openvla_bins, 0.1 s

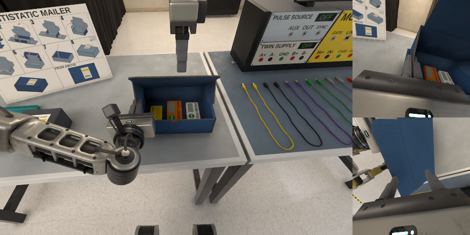R 11 -144 363, 0 65 76, -3 -76 65, 71. L -118 -42 462, -6 -66 75, 100 -6 2, 2. Base. Head -1 50. Camera 435, 0 -65 -76

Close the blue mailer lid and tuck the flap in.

125 134 133 128 127 127 177 128 128 128 128 128 128 0 128 128 128 128 128
